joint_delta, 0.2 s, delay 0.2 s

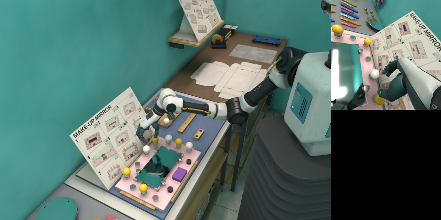R joints 21 19 85 26 -70 -12, 552 -337 123, 1 0 -100, 98 18 1, 43, tips 16 17 125, 24 75 125, 6 75 126, -10 40 66, -22 39 59. Torso joints 454. Base. Camera 574 660 1024, -8 -80 -60, -99 13 -3

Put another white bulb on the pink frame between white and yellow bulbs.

R395651563607555586499t500501500i500500500m500500500r500500500l500500500 B500500500
